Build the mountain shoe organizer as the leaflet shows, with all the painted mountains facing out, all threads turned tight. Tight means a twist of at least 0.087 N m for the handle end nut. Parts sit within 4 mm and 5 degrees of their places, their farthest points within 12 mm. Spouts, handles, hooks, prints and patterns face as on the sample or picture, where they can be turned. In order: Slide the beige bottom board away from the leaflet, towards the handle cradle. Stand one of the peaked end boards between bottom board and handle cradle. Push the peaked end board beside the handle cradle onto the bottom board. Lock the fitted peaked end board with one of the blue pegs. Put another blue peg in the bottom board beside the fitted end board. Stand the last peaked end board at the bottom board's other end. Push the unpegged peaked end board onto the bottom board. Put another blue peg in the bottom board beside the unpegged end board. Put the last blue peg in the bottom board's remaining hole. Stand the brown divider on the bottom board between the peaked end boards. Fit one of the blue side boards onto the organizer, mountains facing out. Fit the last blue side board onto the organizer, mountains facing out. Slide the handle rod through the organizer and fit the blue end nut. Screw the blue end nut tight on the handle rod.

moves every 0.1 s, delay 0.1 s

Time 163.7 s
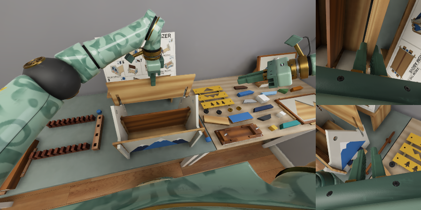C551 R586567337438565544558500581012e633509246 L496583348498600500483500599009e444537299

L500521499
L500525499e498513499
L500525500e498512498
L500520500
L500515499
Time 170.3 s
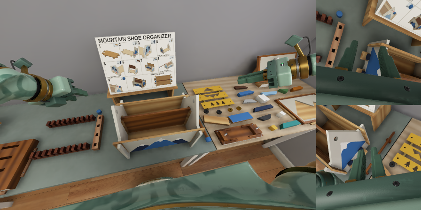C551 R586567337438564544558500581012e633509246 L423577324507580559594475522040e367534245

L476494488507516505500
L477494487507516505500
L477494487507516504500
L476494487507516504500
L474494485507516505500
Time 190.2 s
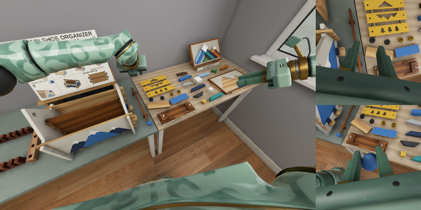C551 R585568336438564545559500581027e637521243 L475581365497580559599497510033e415530295

L500552498497492500500e511522504
L500552498497491500500e516519505
L499551498497491500500e517518504
L499552497497492500500e517520503
L499552497497492500500e520521503
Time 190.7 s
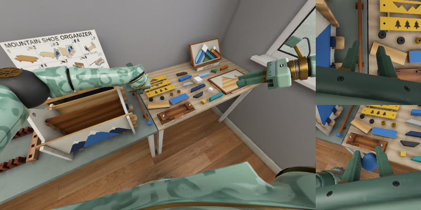C551 R585568336438564545559500581027e637521243 L475610364487584553597498526033e423542297

L499552497497491500500e523523502
L500551498497491500500
L500549498498492500500
L499540497498494500500
L499528498498496500500
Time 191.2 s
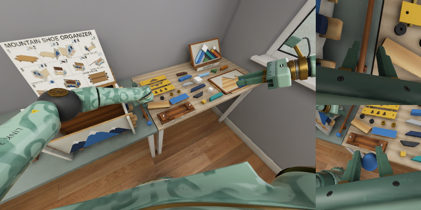C551 R585568336438564545559500581027e637521243 L475638363479586546591501540033e435557297

L500514499499498500500
hold
hold
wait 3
L500500500
L501500500
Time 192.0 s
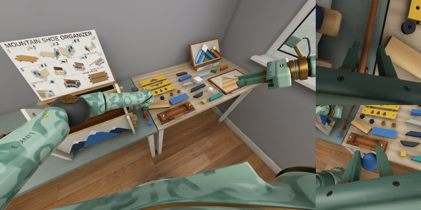C551 R585568336438564545559500581027e637521243 L475644362478587544590501543033e439562295

L501499500
hold
hold
hold
L499505500
L499512500
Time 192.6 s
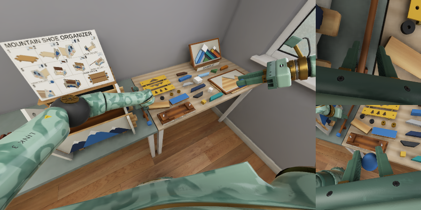C551 R585568336438564545559500581027e637521243 L475644363478587544590501543033e439562295

L498518500501499501500
L498521501
L498519500
L499513500
L499506500
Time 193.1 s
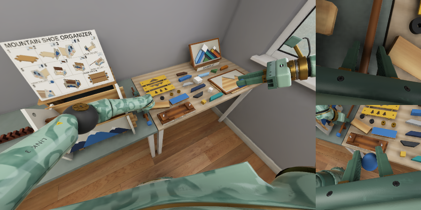C551 R585568336438564545559500581027e637521243 L474653363477587544590502544033e444569293

L500502499
hold
hold
L500499500500500500467
hold
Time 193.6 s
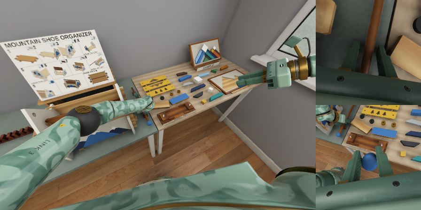C551 R585568336438564545559500581027e637521243 L474655363477586545590502544030e445570292

hold
hold
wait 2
R498500502499500502500 L500490500
R495501505497499504500 L500480500
R491501510494498506500 L499472500500501500500
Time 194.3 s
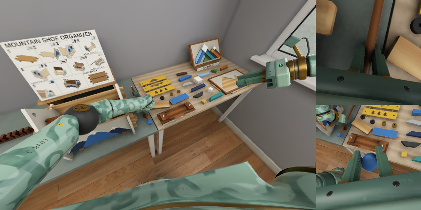C551 R585568337436563544559503581027e637521243 L474652363477586545590502544015e444569293

R488502514491497509500 L499465501500503500500
R486503517490497511500 L499456503500507500500
R485503518490497512500 L500451504500510500500
R484502518489497512500 L499449504499511500500
R484502518489497511500 L499448504499512500500
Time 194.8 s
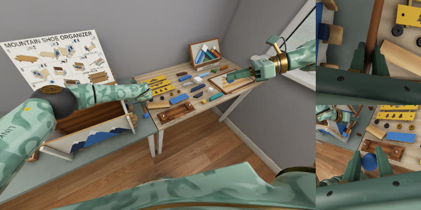C551 R578569346422556529550528582027e637533258 L474630364483586547595501533015e433554297

R485502518489497511500 L500448504500512500500
R485502518490496512500 L500448504500512500500
R484501517490496512500 L500447504500512500500
R483503515489497512500 L499448504500512500500
R481506509489497512500 L499448504500512500500
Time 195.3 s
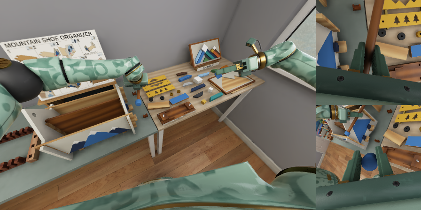C551 R569571356409540513535555576027e630548276 L474601367494587550599501510015e422536297

R480510503489497512500 L500449503500512500500
R480514499489497512500 L496453501500512500500
R481518496489497512500 L490459499500512499500
R483522495489496512500 L481470495500513499500
R484524496489496512500 L472481490500513500500
